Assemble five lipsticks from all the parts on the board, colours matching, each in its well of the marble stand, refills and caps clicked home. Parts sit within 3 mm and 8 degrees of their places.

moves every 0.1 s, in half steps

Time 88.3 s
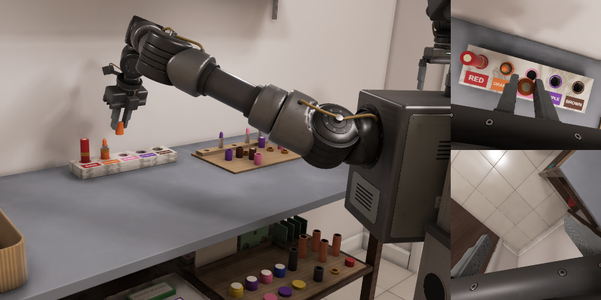C517 R672552618500600500401500483110e692489558 L424584575473591530574499568023e468525499

L449502476
L474512488
L490514497
hold
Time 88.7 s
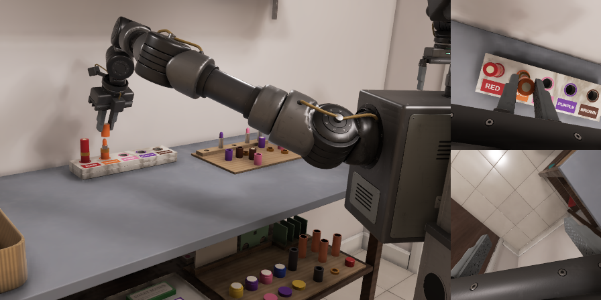C517 R672552618500600500401500483110e692489558 L417585571472591529573500568023e468526499

hold
hold
hold
L498502506
L495508511502500501500
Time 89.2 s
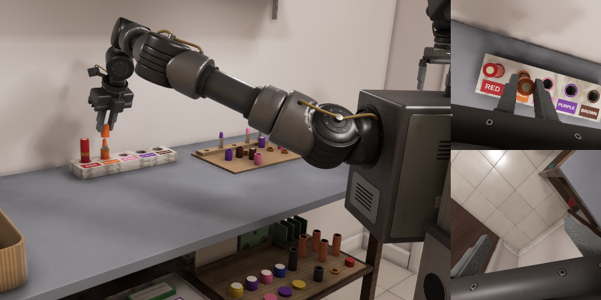C517 R672552618500600500401500483110e692489558 L417585572472591530573500568023e468526499

L495518509506500506500
L499526502512500510500
L501526496515500513500
L504524495515500513500e472544441
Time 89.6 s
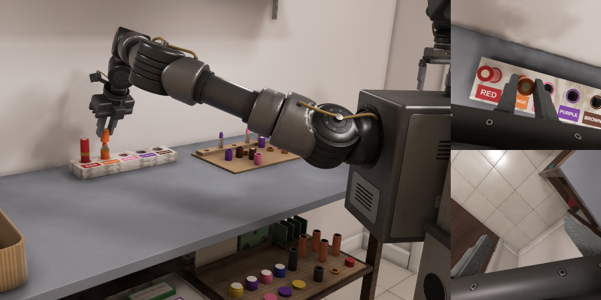C517 R672552618500600500401500483110e692489558 L416589573468589534573500568023e464531493

L503516497512500510500e479540460
L502510501
L499502504
L497502503499500498500
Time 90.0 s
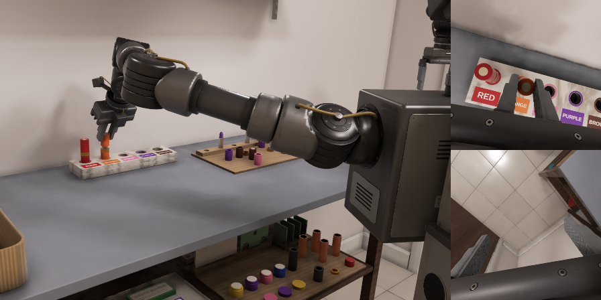C517 R672552618500600500401500483110e692489558 L417592572463584539573500568023e462536488

L497504503490500491500
L498506501484500485500
L499504502487500488500
L502500501493500496500
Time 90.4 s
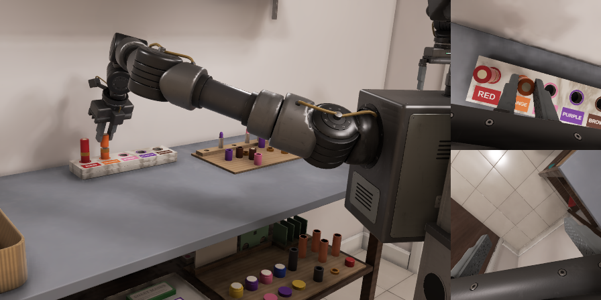C517 R672552618500600500401500483110e692489558 L416593573470589533573500568023e464533496

hold
hold
hold
hold
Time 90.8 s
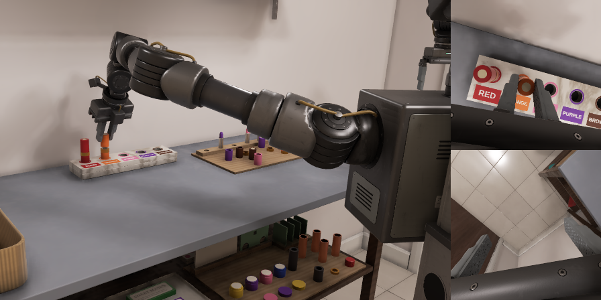C517 R672552618500600500401500483110e692489558 L416593573470590532573500568023e465533497

L500508500497500497500
L500516500495500494500
L500524500495500494500
L499526502
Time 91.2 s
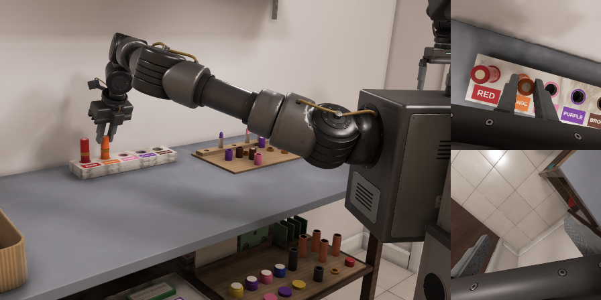C517 R672552618500600500401500483110e692489558 L416594573472591530573500568023e466533499

L498534499
L498538499
L498538499
hold
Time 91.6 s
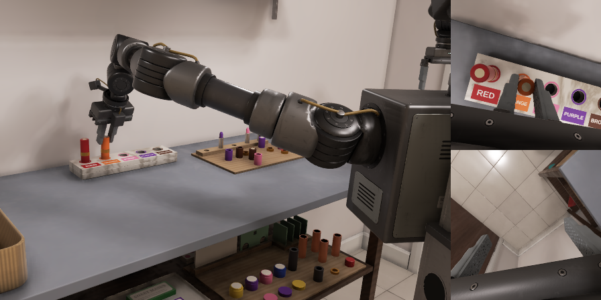C517 R673552617500600500401500483110e692489558 L416594573470590531573500568023e465534499

hold
L496512499
L498492499
L498486501
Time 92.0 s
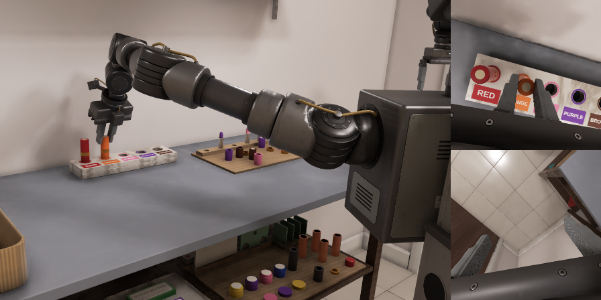C517 R672552618500600500401500483110e692489558 L416594573472591530573500568023e466533499

hold
hold
hold
hold
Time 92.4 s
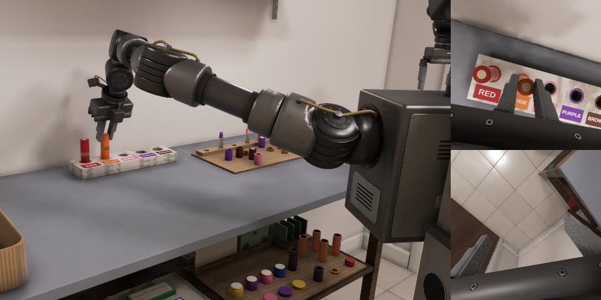C517 R672552618500600500401500483110e692489558 L416593573472591530573500568023e466532500

L500508500
L502512501500500500515
L502510499
hold
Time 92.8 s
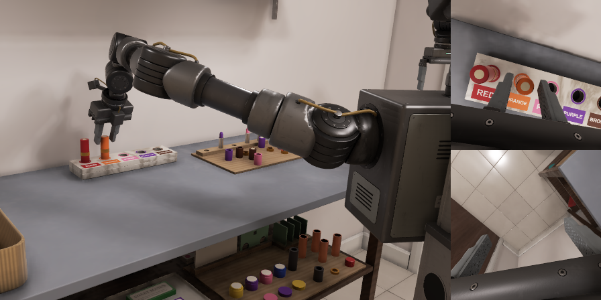C517 R672552618500600500401500483110e692489558 L416594573472591530573500568038e466533500

hold
hold
L500494500
L500484500
L502462501
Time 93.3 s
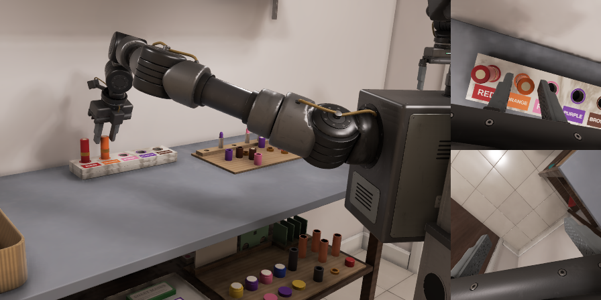C517 R672552618500600500401500483110e692489558 L416593573472591530573500568038e466532500

L508438500
L526416504
L548412508498500499500
L578434513496500499500e517456499
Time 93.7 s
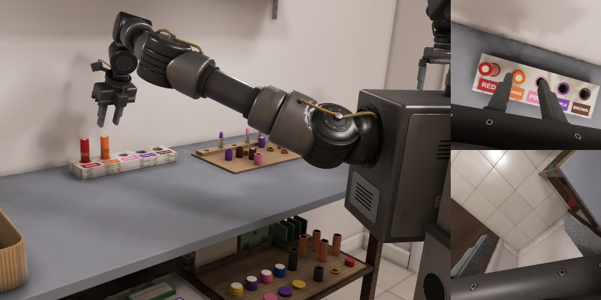C517 R672552618500600500401500483110e692489558 L421579574473591530573500568038e469525501

L600468516497502497500e511464491
L610502517497502497500e507474485
L612520517497502497500e506482494
L614528518497500497500e505488504
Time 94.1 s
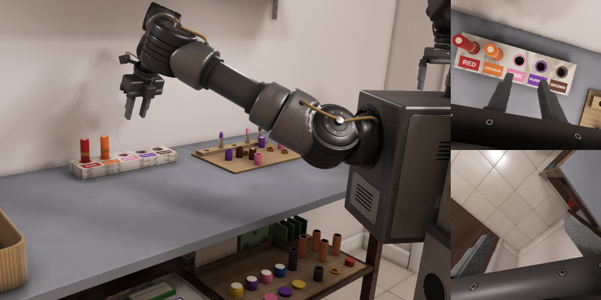C517 R672552618500600500401500483110e691489558 L440577577474592528574500567038e470520499

L616528519497502497500e510486514
L616528519497502497500e517482520
L616528519497502495500e519484527
L614528518497502495500e521488534
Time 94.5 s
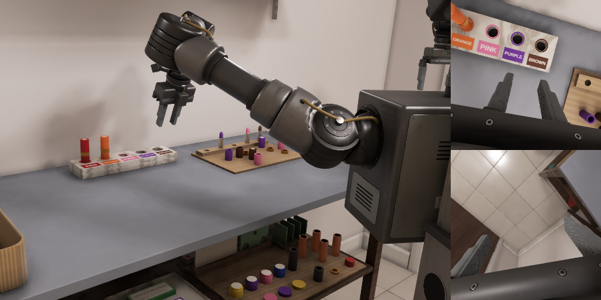C517 R672552618500600500401500483110e692489558 L462582581475593527574501567038e473516503

L616526519497502495500e524490543
L616528519e534480546
L614526518497502497500e542472548
L614526518497502497500e546476554
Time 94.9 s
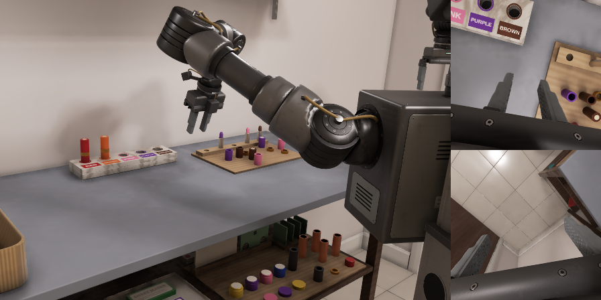C517 R672552618500600500401500483110e692489558 L485587585477594525575500566038e479513511

L614524518497502497500e545486558
L614526518497502495500e548492561
L614528518
L612526517497502497500
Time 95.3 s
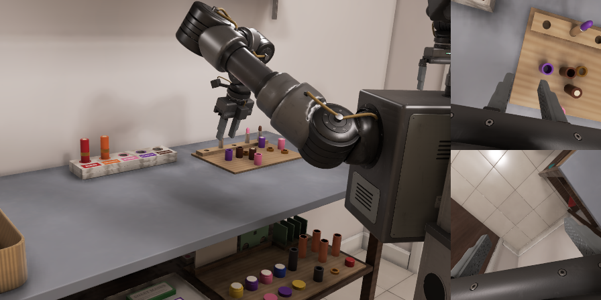C517 R672552618500600500401500483110e692489558 L506592588479595524576500565038e489510523

L612526517497502497500
L600524516
L586524514
L552524508e536504532
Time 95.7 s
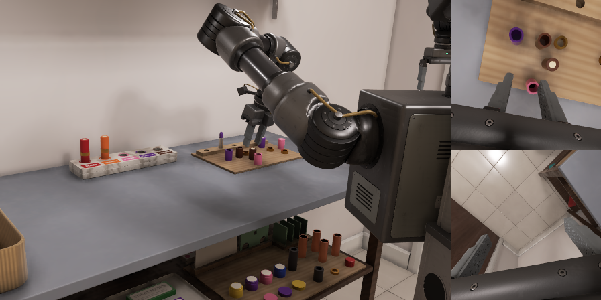C517 R672552618500600500401500483110e692489558 L526597591480595522576500565038e500511535

L526524504
L506516502
hold
hold
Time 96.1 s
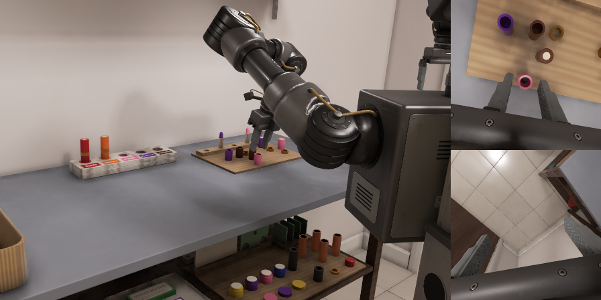C517 R672552618500600500401500483110e692489558 L530600592481595522576500565038e503512537

hold
L500508500
L502518501
L500528500
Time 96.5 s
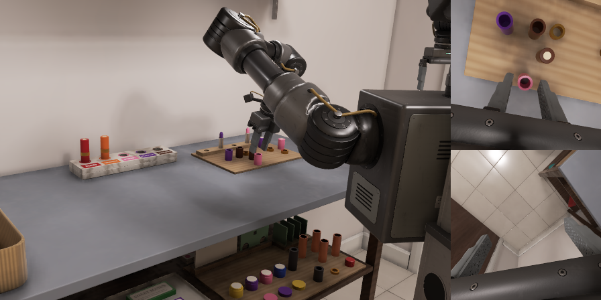C517 R672552618500600500401500483110e692489558 L530603592481596523576500565038e502513538

L500530500
L500526500
L500520500
hold
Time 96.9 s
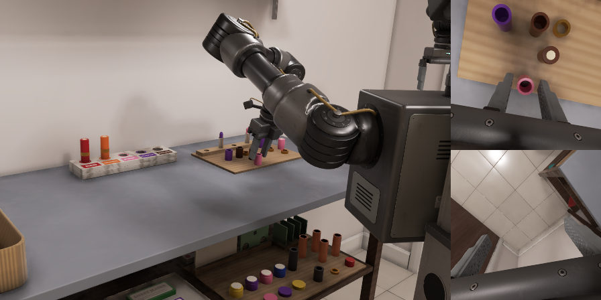C517 R672552618500600500401500483110e692489558 L530607592481595523576500565038e502516539

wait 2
L500500500500500500462
hold
L500500500
hold
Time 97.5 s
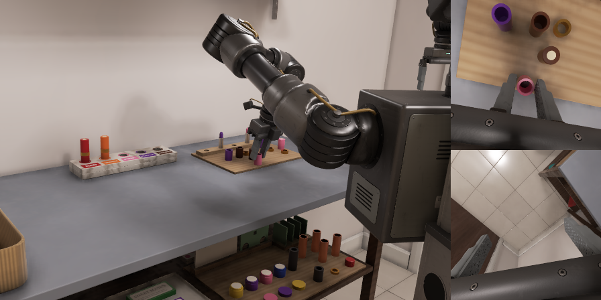C517 R672552618500600500401500483110e692489558 L530607592481596523576500565023e502517540

hold
hold
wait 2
L498484499
L490468499
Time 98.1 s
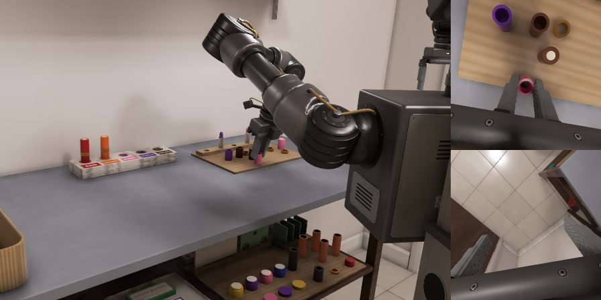C517 R672552618500600500401500483110e692489558 L529606592481596523576500565023e502516539

L457460495
L421466491
L393478488e437496441
L382490489500502500500e435504438
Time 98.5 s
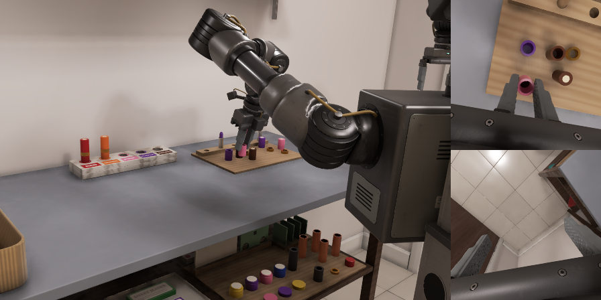C517 R672552618500600500401500483110e692489558 L514600591481596522576500565023e494514531

L380494490500502500500e438510441
L380494488
L380492488
L380494488500502500500
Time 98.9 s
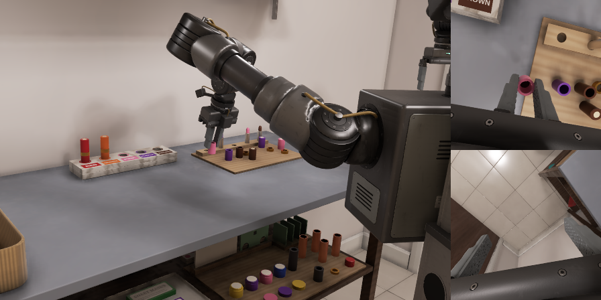C517 R672552618500600500401500483110e692489558 L491599588482596522577500564023e482517520

L380494488
L378494488e469514459
L380494488
L380492488501502502500e475524473
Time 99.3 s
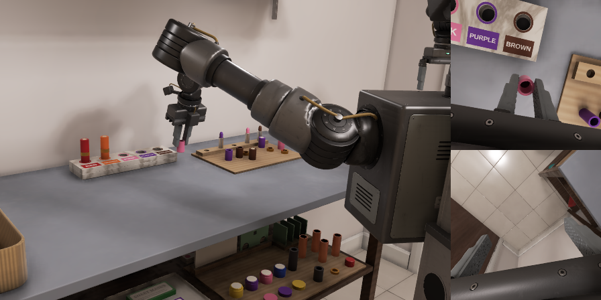C517 R672552618500600500401500483110e692489558 L467598586482596523578500563023e476520511

L382494489
L380494488
L380494488499502502500e490524499
L382494489
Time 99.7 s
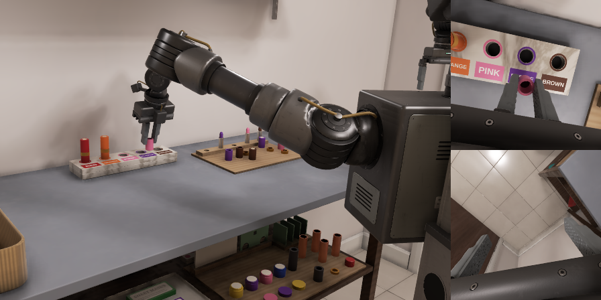C517 R672552618500600500401500483110e692489558 L444597584482596523579500562023e472525509

L392496490
L408500493e508522530
L440508496e505524525
L471518498
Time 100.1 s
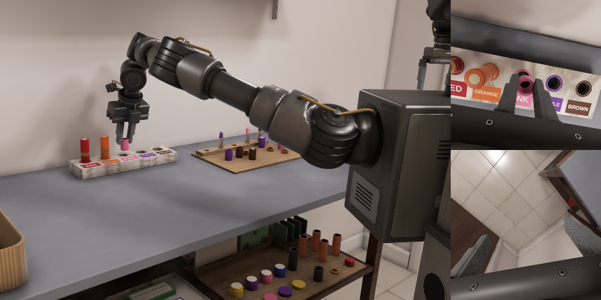C517 R672552618500600500401500483110e692489558 L428598582482596523579500562023e473529514

L491514501
L498506499
hold
hold
hold
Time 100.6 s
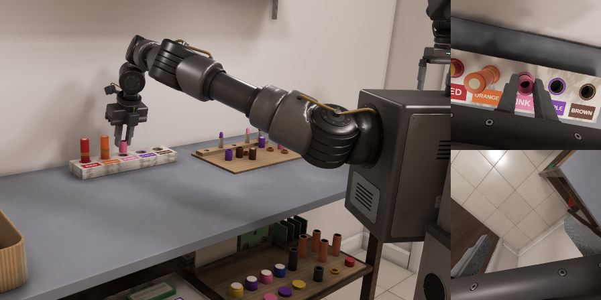C517 R672552618500600500401500483110e692489558 L427599582482596523579500562023e473531514

L502506501
L502512501
L502516501
L500516500
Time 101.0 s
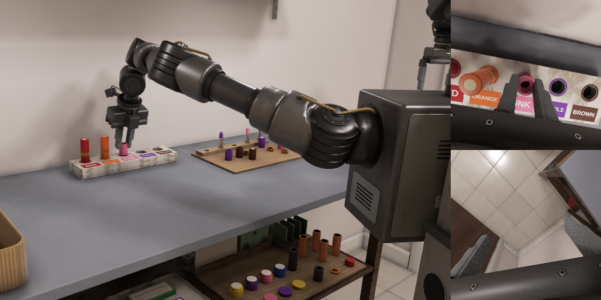C517 R672552618500600500401500483110e692489558 L428601582482596523579500562023e472532514

L500518500
L500518500
L500516500
L500512500
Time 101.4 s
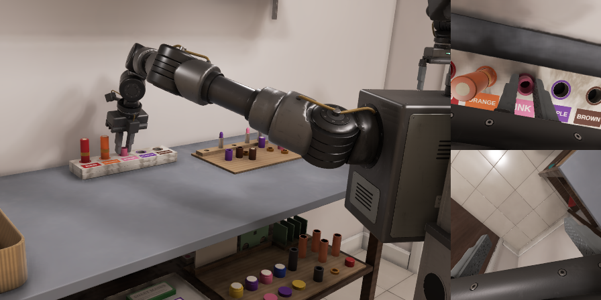C517 R672552618500600500401500483110e692489558 L428604582482596523579500562023e472533514

hold
hold
hold
L500502500500500500515
hold
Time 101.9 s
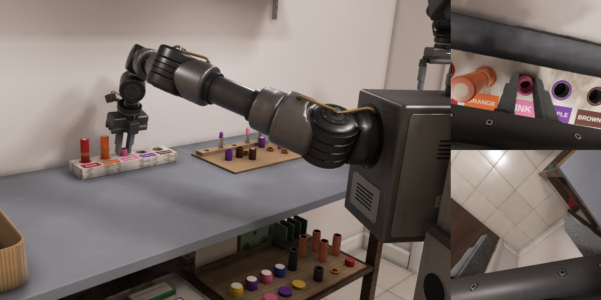C517 R672552618500600500401500483110e692489558 L428605582481596523579500562024e471534514

hold
hold
L500498500
L502492499
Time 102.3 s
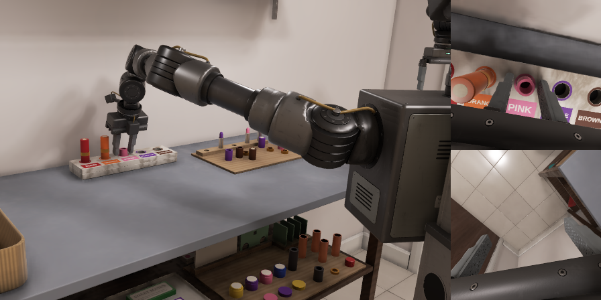C517 R672552618500600500401500483110e692489558 L428605582482596523579500562038e471534514

L502484501
L507462504
L517442512500502500495
L546436527
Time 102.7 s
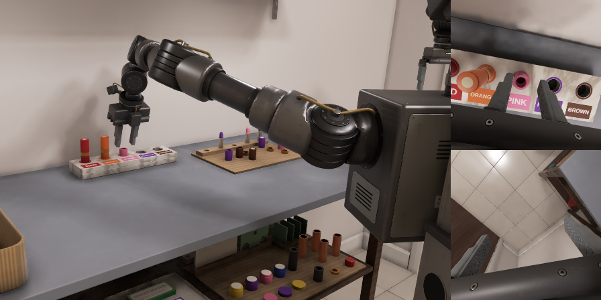C517 R672552618500600500401500483110e692489558 L430597584482596523579500561034e473531514

L573446543502504501500
L591468557503504503500
L598486561503504503500
L600496562502504501500
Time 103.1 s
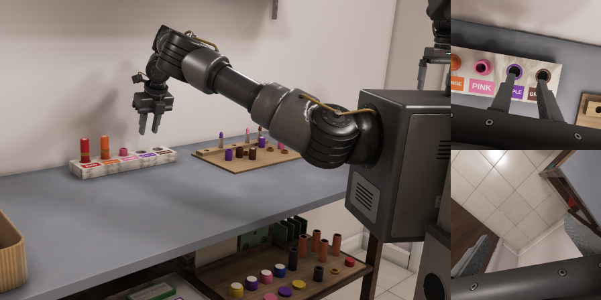C517 R672552618500600500401500483110e692489558 L447592595481595525580500559033e476526518

L600498562502506501500
L600496562504506501500
L602498563504504501500
L602496563504504501500
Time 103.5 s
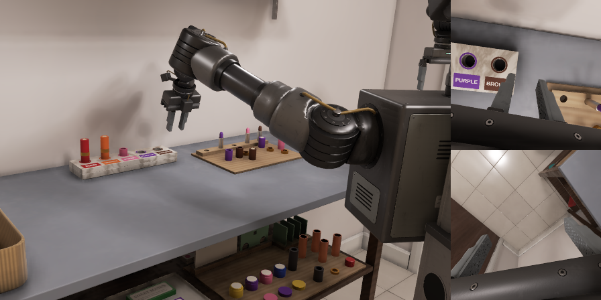C517 R672552618500600500401500483110e692489558 L467591607481594528582500557033e483525526

L600498562503506503500
L602496563504506501500
L600496562504506501500
L600496564504504501500
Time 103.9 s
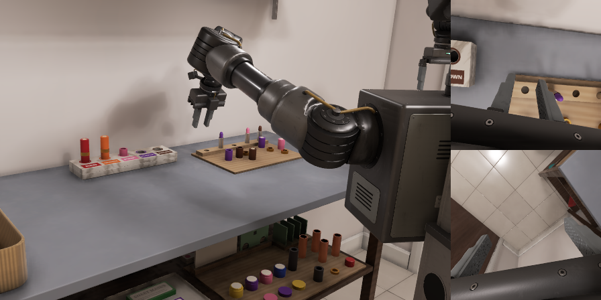C517 R672552618500600500401500483110e692489558 L486590619481593531584500554033e493524536

L600498562503504503500
L602498563503504503500
L600496562504506501500
L600496562504506501500
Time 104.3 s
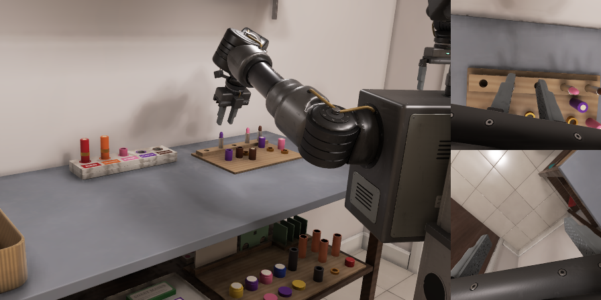C517 R672552618500600500401500483110e692489558 L506590631480592533586500551033e508525547

L596496561504506501500
L590500555503504503500
L577502549
L551510532
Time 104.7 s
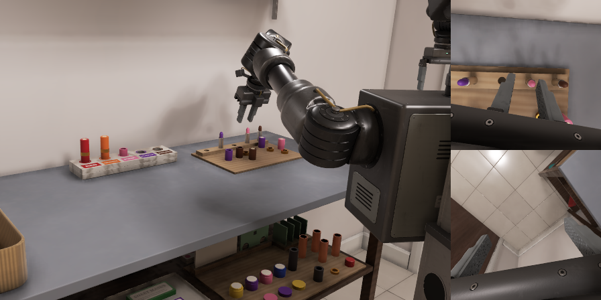C517 R672552618500600500401500483110e692489558 L522590642480591535587500549033e527527556

L524518516
L505516504
hold
hold
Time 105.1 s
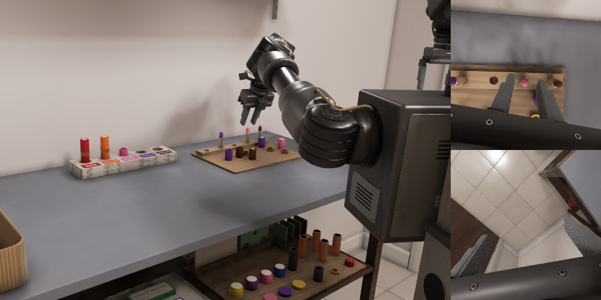C517 R672552618500600500401500483110e692489558 L524593643480591535587500549033e531529558

hold
L499510502
L498526501
L498542501
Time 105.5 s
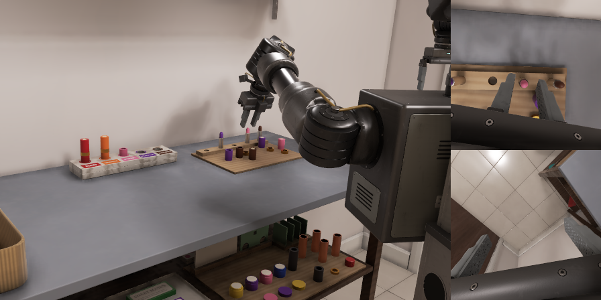C517 R672552618500600500401500483110e692489558 L524595643480591535587500549033e530530558

L500548500
L502540501
L501530498
hold
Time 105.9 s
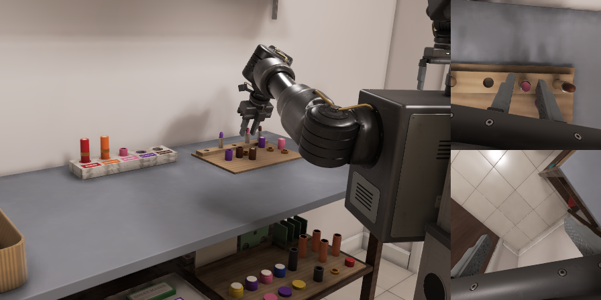C517 R672552618500600500401500483110e692489558 L524603643480591535587500549033e528535559

L500504500
hold
L502500501500500500468
hold
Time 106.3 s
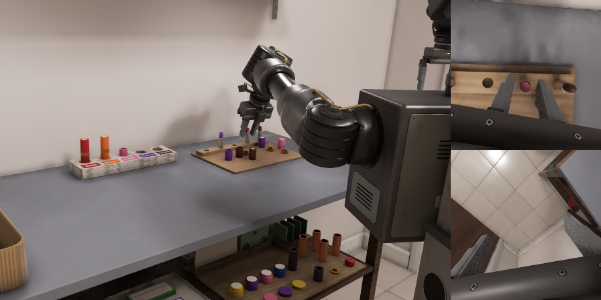C517 R672552618500600500401500483110e692489558 L524603643480591535587500549033e528535559

hold
hold
hold
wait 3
L498484499
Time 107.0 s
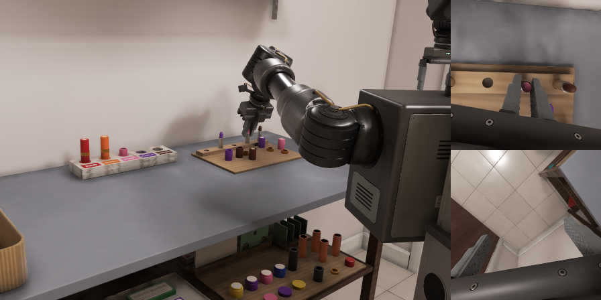C517 R672552618500600500401500483110e692489558 L524603643480591535587500549015e528535559

L498464499
L493432496
L485408489e502444480
L460408473
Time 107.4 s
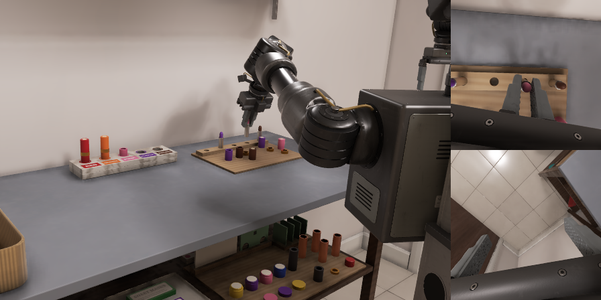C517 R672552618500600500401500483110e692489558 L522592643480591536587500549015e529528557

L436424457
L413456444
L402482439500502500500
L397500435e389476431
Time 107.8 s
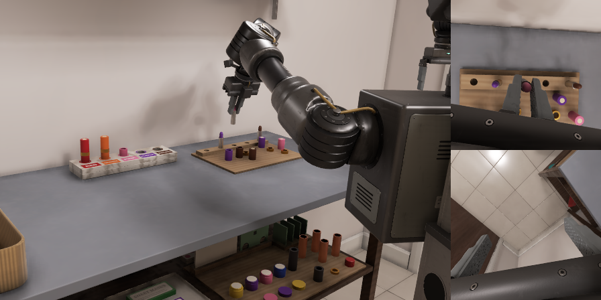C517 R672552618500600500401500483110e692489558 L508582633479591536587501549015e514520548

L398506435e403482433
L401506434e410490431
L401506434
L398506435
